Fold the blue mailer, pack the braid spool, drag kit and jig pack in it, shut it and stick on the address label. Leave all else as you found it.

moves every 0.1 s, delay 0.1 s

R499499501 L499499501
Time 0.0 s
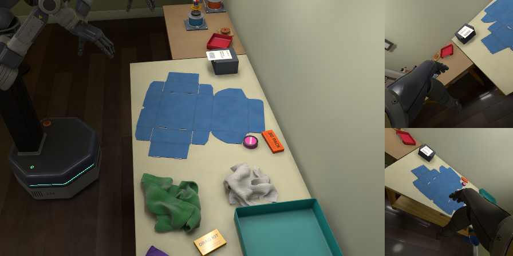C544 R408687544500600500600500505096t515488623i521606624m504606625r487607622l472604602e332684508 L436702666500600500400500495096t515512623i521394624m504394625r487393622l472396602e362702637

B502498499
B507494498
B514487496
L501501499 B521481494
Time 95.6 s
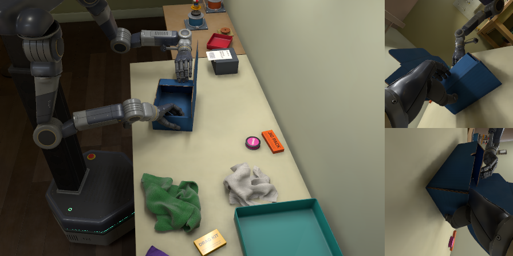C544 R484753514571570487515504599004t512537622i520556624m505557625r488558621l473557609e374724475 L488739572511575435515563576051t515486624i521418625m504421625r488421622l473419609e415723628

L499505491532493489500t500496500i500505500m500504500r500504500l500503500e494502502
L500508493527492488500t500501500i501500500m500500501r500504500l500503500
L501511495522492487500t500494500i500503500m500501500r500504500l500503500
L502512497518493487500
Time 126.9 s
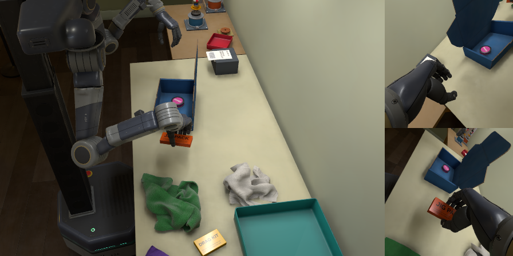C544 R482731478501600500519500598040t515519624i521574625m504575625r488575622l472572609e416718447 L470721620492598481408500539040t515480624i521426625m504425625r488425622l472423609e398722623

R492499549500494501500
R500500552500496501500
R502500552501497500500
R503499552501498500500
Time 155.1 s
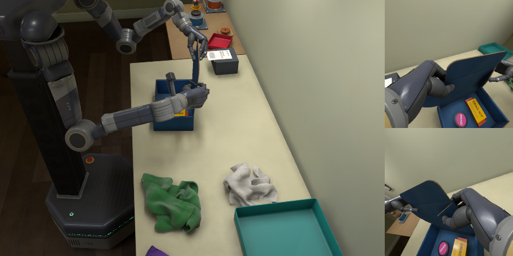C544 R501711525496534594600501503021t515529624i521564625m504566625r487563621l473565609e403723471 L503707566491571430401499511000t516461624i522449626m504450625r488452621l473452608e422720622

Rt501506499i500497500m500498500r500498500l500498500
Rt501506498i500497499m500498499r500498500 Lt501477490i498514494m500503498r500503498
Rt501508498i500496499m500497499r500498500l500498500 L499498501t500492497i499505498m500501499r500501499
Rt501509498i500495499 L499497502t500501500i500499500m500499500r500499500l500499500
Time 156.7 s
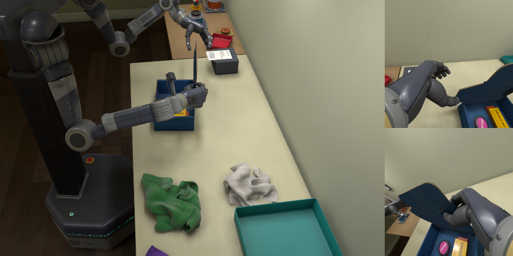C544 R501711525497534594600501503004t515538623i521557625m504557624r488556622l473556609e403723471 L507711595515567428402501480070t515496624i521411626m504411626r487411622l472410609e411725621

Rt502521491i500487495m501495498 L504514508496469498500
Rt503522491i499486495m500494498l500499500 L504514508496468498500
Rt503523490i499485494r501496498 L504514507495468497500
Rt503525489m500494497l500499500 L504512505496471497500
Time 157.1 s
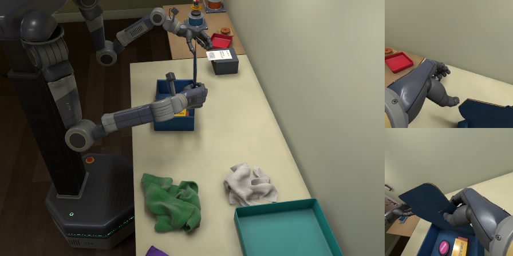C544 R501711525497534594600501503003t515538623i521556625m504557624r487556622l473555609e403723471 L510717599549562439422500437070t515496624i521411626m504411626r487411622l472409608e398729610

Rt503526488i499484493m501493497 L503506503498482498500
Rl500498499
hold
hold
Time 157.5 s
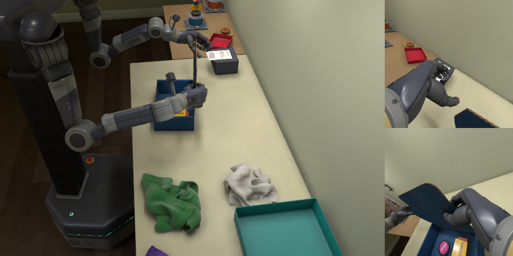C544 R501711525497534594600501503003t515538623i520556625m504556624r488556621l472555609e403723471 L512720601567558453443500418070t515496624i521411626m504411626r487410622l472409608e394730607

L492500494500498500500
L485500488500496500500
L481499488
L480497491500500500500
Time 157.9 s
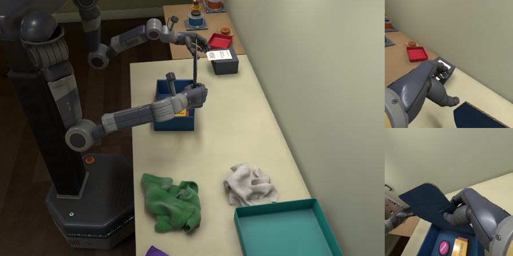C544 R501711525497534594600501503003t515538623i519556625m504556624r488556621l472555609e403723471 L510720599568558455445500416070t515496624i521411626m504411626r487410622l472409608e392730605

L480495491499503500500
L481494490499505500500
Rr500498499l502499500 L482494488500506500500t503507500
L484494485500507500500
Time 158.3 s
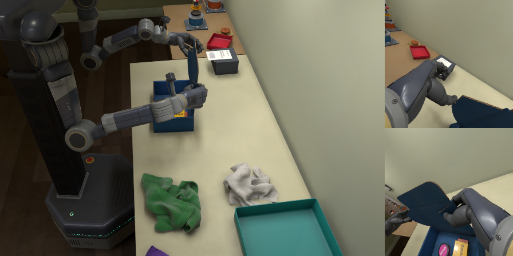C544 R501711524497534594600501503003t515538623i519556625m504556624r488556621l472555609e403722471 L501719596566558453443499418064t512490624i521411626m504411626r487410622l472409608e384730603

L487495482499509500500t506510500
L490496480499510500500t508510500
R498500505 L493496479499511500500t509509499
Ri500483493m500492496l500498499 L495497479500511500500t504500500i500503500m500504500r500504500l500504501
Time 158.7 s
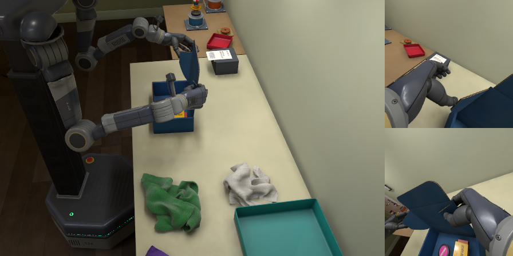C544 R501711524497534594600501503003t515539623i519557625m504556625r488556621l473555609e403722470 L496717589560558445433499426070t513496625i521411626m504411626r487410622l472409608e380730601

L498497481499513500500t500497500i500504500m500505500l500505501
L500497483498516499500t499496500i500504500m500505500r500504500
L503497487498518499500t500497500i500503500r500503500
L504498490497518499500t502498500m500502500
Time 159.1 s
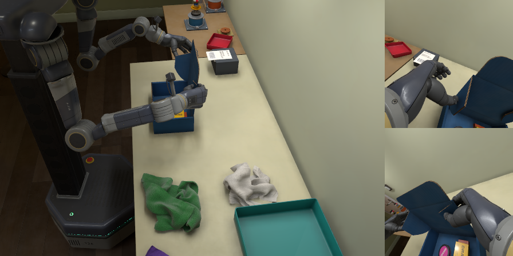C544 R501711524497534594600501503003t514539623i518556625m504556625r488556621l472556609e403722471 L494716580548557434419499441061t514491624i521414626m504415626r487414622l473414610e382730601

Rt504525489i502482492 L504498493497519499500t503492500i500506500m500503500
L503497493497519499500t503501500i500501500m500500499
L504497493496518499500t504503500m500499500
Ri497485493 L504497493496518499500t503502500i499500500m500501500r500504500l500503500
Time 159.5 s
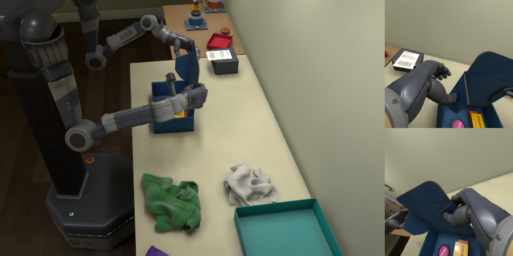C544 R501711524496534594600501503003t516538623i523556625m504556625r488556621l473555609e403722471 L496715576528554421406498466051t512485624i521419626m504418625r488416622l473414609e390730605

L503497492495518499500t503495500i500504500m500503500l500504500
L502496490494518499500t503486499i500508499m500505499e522496516
L502495489492517499500t504479497i500511499m500505499
L501494489490515500500t503484498m500505500r500503500l500504500
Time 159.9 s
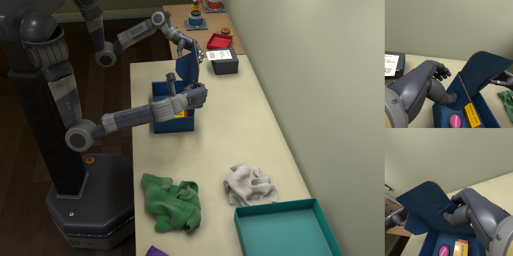C544 R501711524496534594600501503003t515539623i522556625m504556625r488556621l473556609e403722471 L497714572505548413400498494047t513483624i521422625m504420625r488420622l473417610e400729610

Rt502525489i498483493l501499500 L499494490490509500500t502506501i500498501m500502501
L499494493491503500500t501509502i500499501m500502501r500504500l500502500
L500496493t502504501m500499500r500508500l500507500
L502498493t502492499i500505499m500501499l500507500
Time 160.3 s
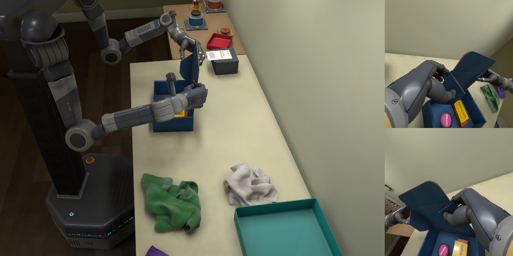C544 R501711524497534594600501503003t515539623i520557625m504556625r488556621l473555609e403722471 L497711568491536407400499509038t514478624i521426626m504424625r488423622l473421610e405728613

L503499493
Ri500482492m501491495r500499500 L504500493m500501500
L504500494r500501500l500501500
L504499494i500501500m500501500r500501500l500501500
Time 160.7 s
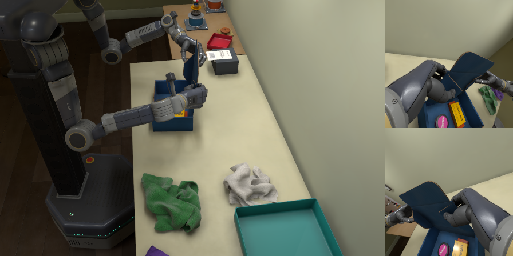C544 R501711524497534594600501503003t515539623i519557625m504556624r488556621l473555609e403722471 L498711565491535407400499509031t514473623i521430625m504425625r488430622l473428610e406728613

L504499495t502497500r500501500l500502500
Ri503481492r500498499l499500500 L504500496i500502500m500501500r500501500
L503500497t502496500m500501500r500501500
L503500497t502495499i500502500m500502500r500502500l500501500
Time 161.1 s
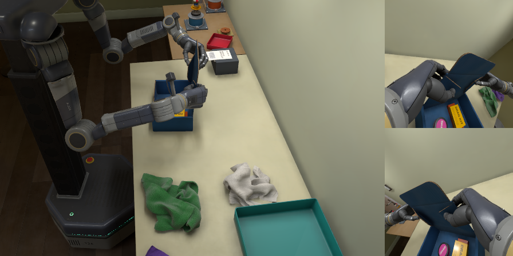C544 R501711524497534594600501503003t515539623i518557625m505556624r488556621l473555609e403722471 L500711563492535407400499509028t514472623i521432625m504426625r488431622l473429610e408727613

Ri498484493r500499500l500499500 Lt501494499i500503500m500502500l500501500
Lt501493499i500503500m500503500r500502500l500502500
L499499500499500500500t501492499i500504500m500503500
Ri500483492l501498499 Lt502492498i500504499m500503499r500502500l500502500
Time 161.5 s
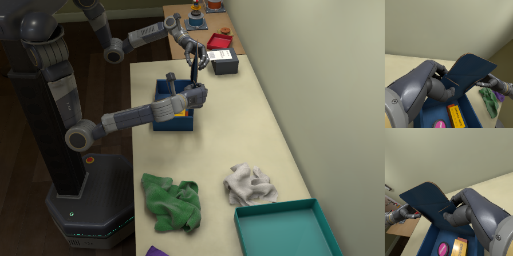C544 R501711525497534594600501503003t516539623i520556625m505556624r487556621l472554609e403722471 L501711562492535407400499509022t515468623i521435625m504428625r488433622l473431610e408727613

Lt502491498i500505499m500504500r500503500l500503500
Lt502491498i500505499m500504500
Ri497485494 Lt501492498m500503500r500502500l500503500
Lt501492497i500506498m500503499r500503500l500503500
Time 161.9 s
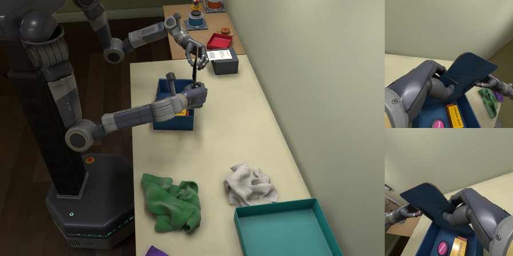C544 R501711525496534594600501503003t516538624i524556625m505555624r487555621l473553609e403723471 L501711562491534406400499509010t515461622i521439624m504433625r488436622l473434610e408727613

Lt501491497i500507498m500504499l500503500
Lt502490497i499508498
Lt502489496i499509497r500501500
Rt501520492i498488495m500494497l500500501 Lt502488496i499510497m500502500r500502500l499502500
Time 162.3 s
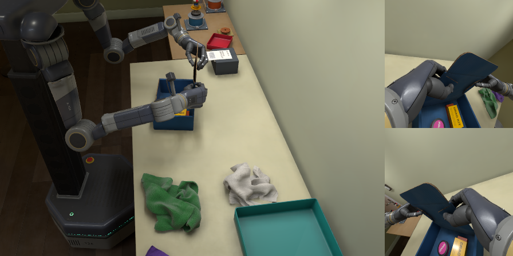C544 R501711525496534594600501503003t516538624i522556625m505555624r487555621l473553609e403723471 L501711562492534406400499509006t515459622i521439624m504437624r488439622l473437610e408727613

R501499501500497500500t500507498i499496499m500498499l501500500 Lt502487495i500512497m500503500
R502499501500494500500t500499500i500501500m500501500r500501500l500501500 Lt503486494i500512496
R500499498t500498500i501502500m500502500r500503500l500502499 L499501500t503484493i500514495m500503499r500505498l500502500
R495499494t500498500i501503500m500504500r500504500l499504500 L499502500t503482493i499515495m500503499
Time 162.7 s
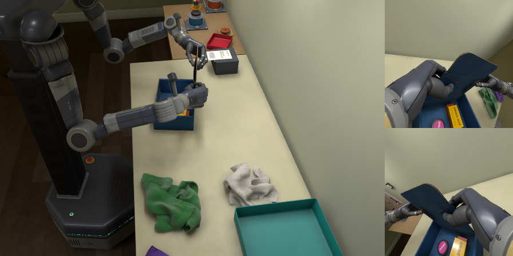C544 R501711525492534594600501508005t516536624i521557625m505556624r487555621l474553609e406721469 L501711563492534406400499508004t515459622i521440625m504439624r488440622l472439610e408727613

R493499489t500497500i501504500m500504500r500505500l499505500 L498503500t503481492m500503499
R493499485t500488499i500512499m500512500r500508500l498515501 L498504500t503479491i499516494m500503499
R493499481t500478499i499521498m500518500r500519500l499522501e496498493 Lt503477489i499517493m500504498l500501500
R494500477t500477498i498521498m499518500 L500504499501500501500
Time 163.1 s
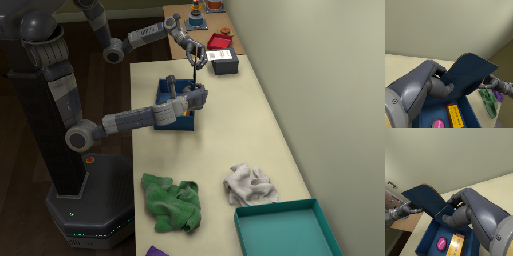C544 R499711521492534594600501508019t516530624i523564626m505563625r487562621l472561609e404721469 L501711563492533406400500509004t516459622i521440625m504440624r487441622l472440610e408727613

R495500472t499489500i499510500m499511501r500513500l501512499
R496500468t499499501i500500501m499503501
R496499464t499504501i500497501l501503500
R499497466499500499500t500502501i500496501m500497500r500499500l500499500
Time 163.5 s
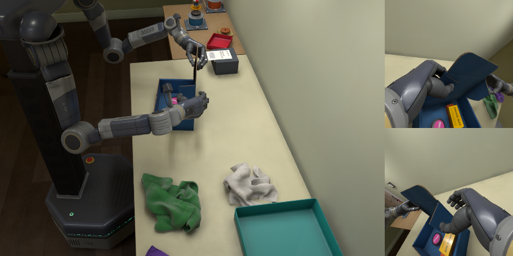C544 R497711509492534594600501508055t515511624i521582625m504580625r487579622l472580609e402721466 L501711563492534406400499508003t516459622i521440625m504440623r487441621l472441610e408727613

R508485482495501497500t501502500i500498500m500499500
R519472500491503494500t501510499i500494499m500496499
R525464510488504492500t500503500i500498500m500499500e522482484 Lt501477489i499518493m500504499
R527461511487505491500t500509499i500495500m500497500e525478483
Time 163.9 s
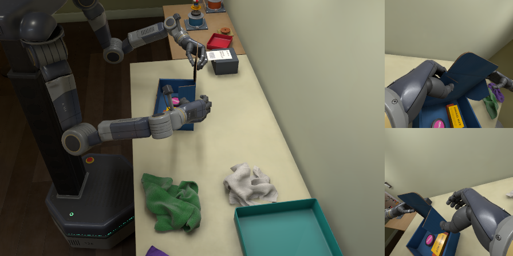C544 R501705500495541591600497506047t515516624i521577625m504578625r487579622l472579609e406717461 L502711563492534406400499508003t516459622i521440625m504440623r487441621l472441610e408727613

R527460513487505490500t500497500i500502500m500501500e526477486
R525462517487506488500t500497500i500502500
R516470528486506486500
R506478540487507484500
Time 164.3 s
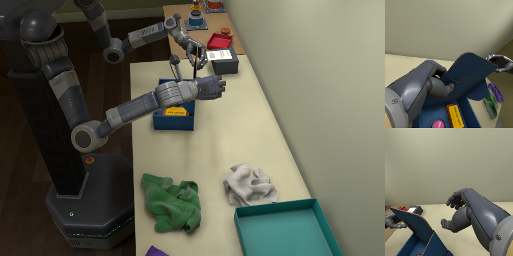C544 R514689506509558581598482501043t515518624i521576625m504577625r487578622l472579609e417707455 L502711563492534406400499508003t516459622i521440625m504440624r487441621l472441610e408727613

R498484547488507482500
R494489549488506482500
R494491549488505482500
R494492548489505482500
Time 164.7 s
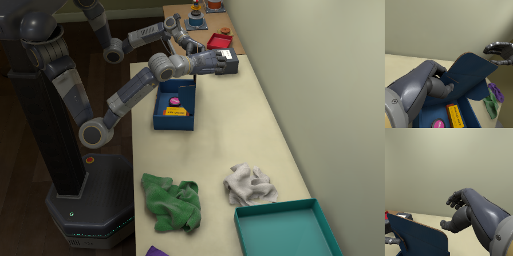C544 R515682524532567567591458498046t515516624i521577625m504578625r487578622l472579609e421708460 L502711563492534406400499508003t516459622i521440625m504440624r487441621l472441610e408727613

R495493542491505484500e508508523
R496495533492504488500
R497497517495503493500
R499499505
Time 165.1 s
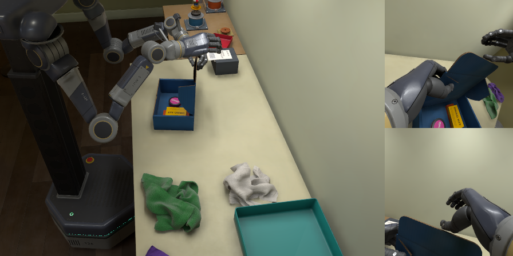C544 R514679542552566555579438500046t515516624i521577625m504578625r487578622l472579609e425711469 L501711563492534406400499508003t516459622i521440625m504440624r487441621l472441610e408727613

hold
hold
Lt500477489i498519492r501503499
hold
hold
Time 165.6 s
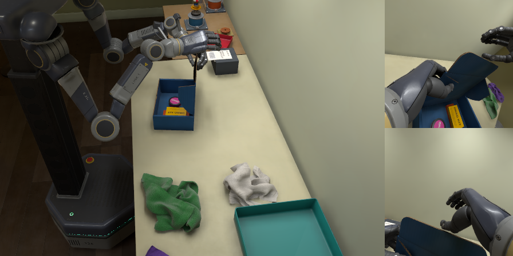C544 R514678543554565553577437500046t515516624i521577625m504578625r487578622l472579609e425712471 L501711563492534406400499508003t516459622i521440625m504440624r487441621l472441610e408727613

R500501499
hold
R500500500
hold
hold
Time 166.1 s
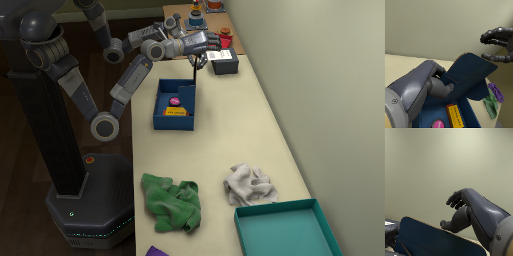C544 R514679543554566553577437500046t515516624i521577625m504578625r487578622l472579609e425712471 L501711563492534406400500508003t515459622i518440625m504440624r488441622l472441610e408727613

R496504505499502501500
R492508510498505503500
R488508509498505503500
R485508506
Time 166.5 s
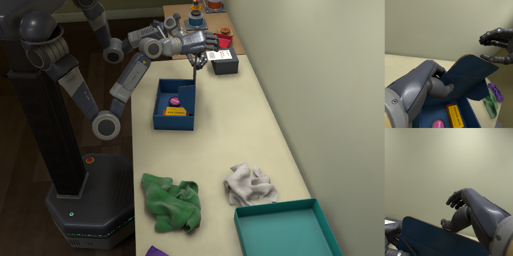C544 R512680545554568549579439498043t515520624i521577625m504578625r487578622l472579609e425713473 L501711563492534406400500509003t515459622i518441625m504440624r488441622l472441610e408727613

R484507503499501501500t500495500 Lt500477489r500502500
R484508502500500503500t500494501
R485511502500500508500t500492501
R488513502499500513500t500492501
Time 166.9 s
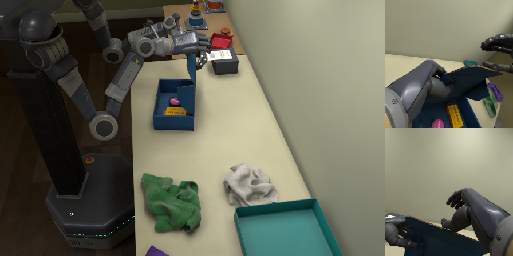C544 R505683546552570548581442497042t515520624i521577625m504578625r487578622l472579609e422716475 L501711563492534406400499509003t514460623i518442625m504441624r488441622l472441610e408727613

R494514502499501520500t500492500
R499514501499501525500e529477498
R500513501498501526500
R500513500498501526500t501494500
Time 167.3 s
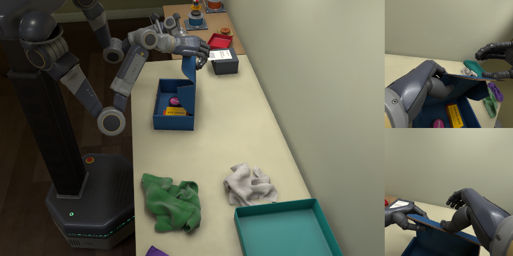C544 R503689546529584546595469496046t515517625i521577625m504578625r487578622l472579609e430710475 L501711563491534406400499509003t514460623i518442625m504441624r488441622l472441610e408727613

R500514501498500527500t500493500
R500516501497499527500 Lt501475488r500503499
R500518501497499527500t499491500
R500519501497500527500t498490501
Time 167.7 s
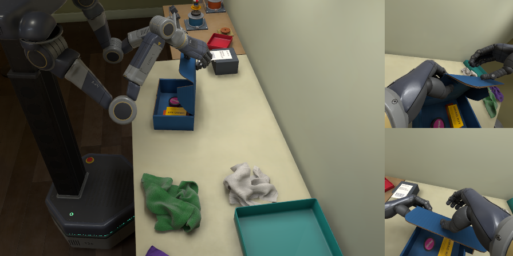C544 R502694546494590543600508497044t517519624i521577625m504578625r487578622l472579609e441700478 L501711563491534406400499509003t514460623i518442624m504441624r488441622l472441610e408727613

R499520501497499527500t497490501
R499520500498499525500
R498520499498499519500t496492500
R498518499499499512500t496496500e503496502 L502504500t500480491i501512495m500502499r500502500
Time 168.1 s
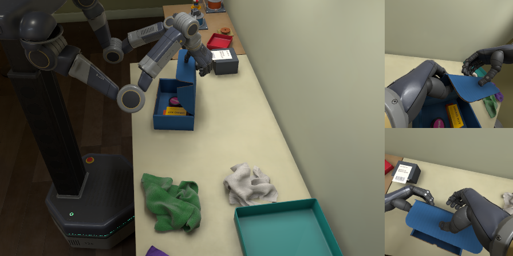C544 R501701546461583540590544496052t517511625i521577625m504578625r487578622l472579609e448692483 L501711563491534406400499509003t514461623i518443624m504441623r487441622l472441610e408727613

R498511499t495500500 L505502499501502502500t500493498i501504499m500501500r500501500
R498505499t495503500 L508500500501504504500t500501500i500499500m500499500r500499500l500499500
Rt495505500 L505499503t500502500i499498500m500498500r500497500l500497500
Rt496506500 L499499507t500502500i499496500m500496500r500496500l500496500
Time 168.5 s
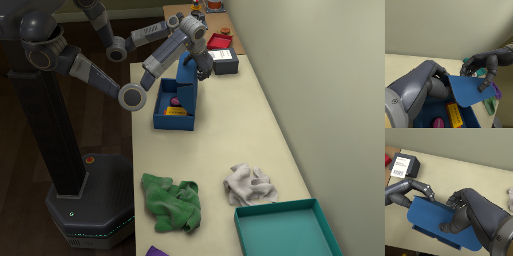C544 R501705546454580540586551497054t516508625i521577625m504578625r487578622l472579609e449691484 L503711563487534407401496513007t514464624i519442625m504441624r487441622l472441610e412726614

Rt496508499 L494498512t500502499i499495500m500495500r500495500l500495500
Rt496510499 L493498515t500514500i500487501m500487501r501492499l500489500
Rt496511499 L495499518t501523499i501482500m500486501r500486500l500483500
R500502499500500500500t496511499 L496500522t502524499i503483500m500484501r501487499l500484499
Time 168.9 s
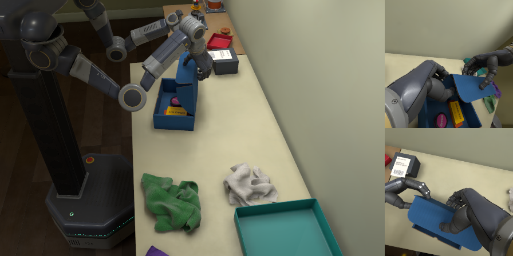C544 R500705546454580540586551497052t515510624i521577625m504578625r487578622l472579609e448691484 L501711568487534407401496512026t514473624i518432625m504431624r488432622l472431610e411726615

Rt496511499 L496500527t501511500i502492500m500493501r500488499l500490499
R500501498t496511499 L497500532t500501501r500495499
R500501498 L498499536t500496501i501501500l500499500
Rt497509499 L496500534501500500500t500504501i501494500m500493500r500494500l500493500
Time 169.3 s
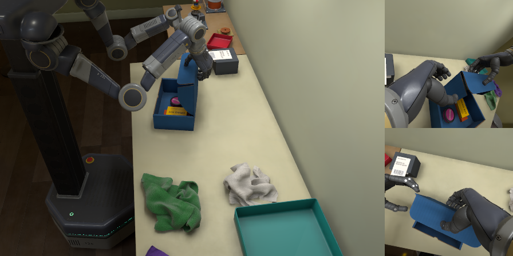C544 R500705546454579540586551497047t515516624i521577625m504578625r487578622l472579609e449691484 L500711581487534407401496512053t515488624i520420625m504421625r488419621l472418609e411726617

L487507522509498500500t500513500i500485500m500485500r500486500l500487498
L476515507517496499500t500513500
Rt497506500 L468522499523495498500i500492500r500492500
Rt498506500 L465526496526495498500
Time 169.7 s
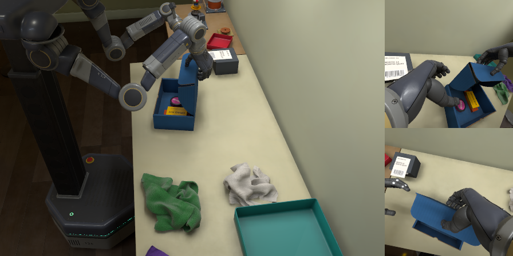C544 R500705546454579540586551497045t514518624i521577625m504578625r487578622l472579609e449691484 L493716589491549413400495507077t515499624i521407625m504407626r488407621l472406607e407727617

Rt498505500 L473529488520495499500l500499500
L483530480512497499500
Rt497503499 L491527478506499500500
L496521480
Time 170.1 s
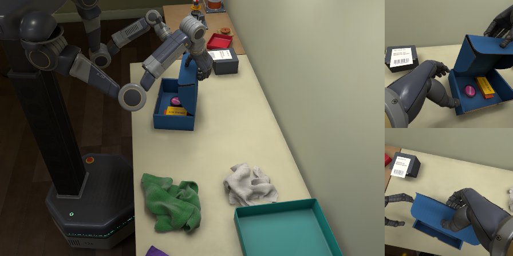C544 R500705546454579540586551497044t515519625i521577625m504578625r487578622l472579609e449691484 L483729584497570429400496500080t515501624i521406625m504406625r488405621l472404607e393730607

Rt497503499 L499511488
L499503496
Rt497503500
hold
Rt498503500
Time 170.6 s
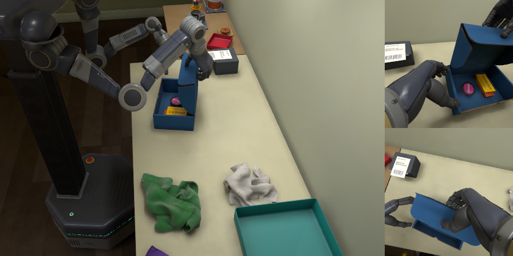C544 R500705546454579540586551497045t515517624i521577625m504578625r487578622l472579609e449691484 L483734580497570429400495500080t515501624i521406625m504406625r488405621l472404607e389730604

hold
Rt498503499 L500499499
hold
hold
hold
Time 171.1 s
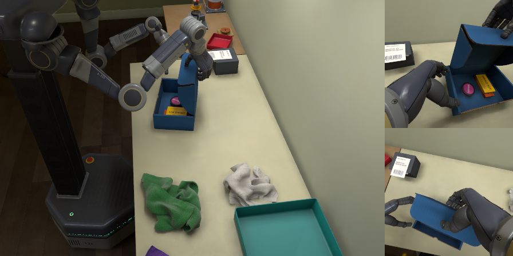C544 R500705546454579540586551497046t515516624i521577625m504578625r487578622l472579609e449691484 L483734580497570429400495500080t515501624i521406625m504406625r488405621l472404607e389730604

R497501499499500497500 L505505496500502499500
R494502499498500495500 L509510493500504499500
R492503499498500495500 L506511493
R492504500498500495500 L502509495
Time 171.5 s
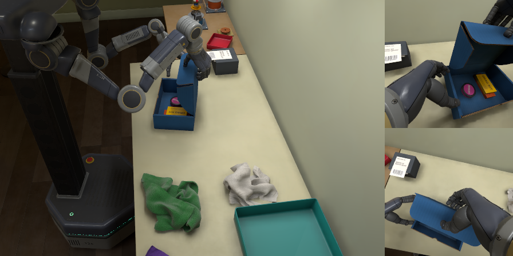C544 R499705546457582538588548496046t515516624i521577625m504578625r487578622l472579609e448692484 L485736578495570429400496503080t515501624i521406625m504406625r488405621l472404607e390730605

R493503500498500495500 L499508497
R492504500498499495500t498504500 L498508497
R488507500497497493500 L498510496501500500500
R482509501495496490500 L498511496t496498501
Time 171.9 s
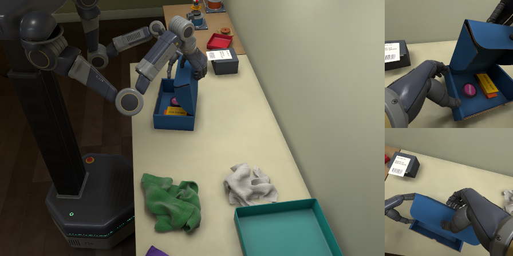C544 R496706547463586535591541496046t514516624i521577625m504578625r487578622l472579609e446695483 L486738579495570429400496503081t518502624i522406625m504406625r488405621l472404607e391730605

R478511502493496486500 Li498500500
R476513502492495484500 Lt493497501i497500500
R477514502492495484500 Lt492497500
R479515502492495484500 L497510494t493499500
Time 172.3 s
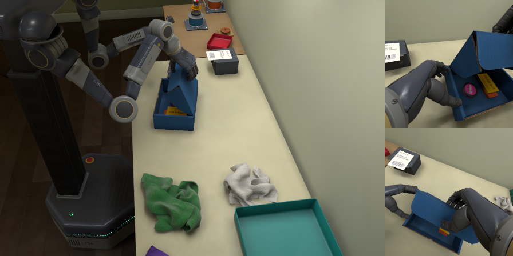C544 R487711548480595524598521499046t515517624i521577625m504578625r487578622l472579609e440702480 L486738579495570429400496504081t520502625i523406626m504406625r488405621l472404607e391730606

R481516502492496483500t498502500 Lt495495500i497503500m500501500
R482517502492497483500e482515492 Lt496490501i497505501m500503500
R484518502492497483500t498503500
R486519501493497483500 Lt496491501m500501500
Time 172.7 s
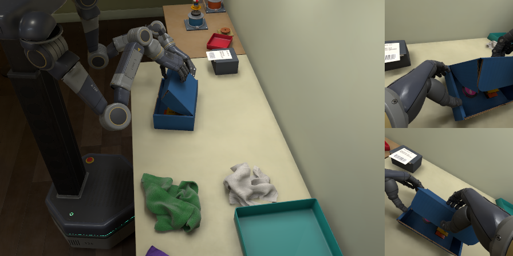C544 R479717549503599512600496503047t515515624i521577625m504578625r487578622l472579609e433708478 L486738579495570429400496504080t520502625i523406626m504408625r488405621l472404607e391730606

R488519500494498483500t499505500 Lt495493501i497504500
R489517500496499484500 Lt495495500
R493511500498499490500 Li497503500
Lm500499500
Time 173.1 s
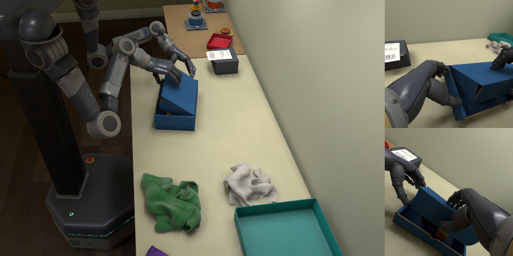C544 R474724549526596505596474507048t514515625i521578625m504578625r487578622l472579609e423715475 L486738579495570429400497503079t520501625i523406626m504408625r488405621l472404607e391730605

Lt495496500i498502500
R502502499500500500500t499505499 Lt495497500
R501502499500500499500 Lt495498500i498501500m500499500
R500506499500500496500t500506499m500499500
R498510500499499493500i500498500
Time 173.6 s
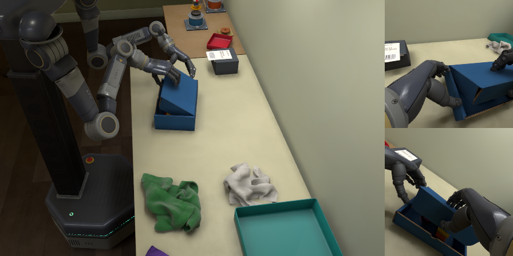C544 R474724549528596505596472507048t514516624i521578625m504578625r487578622l472579609e421716474 L486738579496570429400497503079t520501624i524406625m504407625r488405621l472404607e391730605

R495513500499499490500e486504490 Lm500499500
R493515500499500487500e485503488
R491515500499500483500m501499501e486501487 Lt495499500i497500500
R489514500499499482500t500504500i500500501m501501501r500501500l500502500
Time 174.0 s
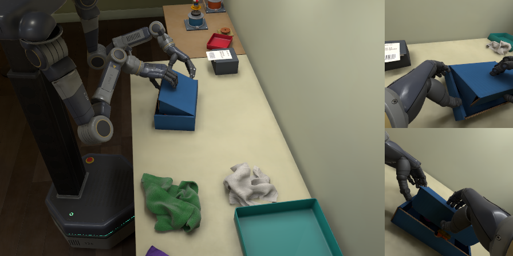C544 R472729549541591504591459508048t515516624i521578625m504578625r487578622l472579609e415718471 L486738579496570429400497503080t520501624i524406625m504406625r488405621l472404607e391730605

R492510500500499492500
R496506499500500505500t501500500i500502500m500503499r500504500l500504500
R498502499501500514500t500498500i500502499m500504499r500504500l500504500
R497501499501500518500
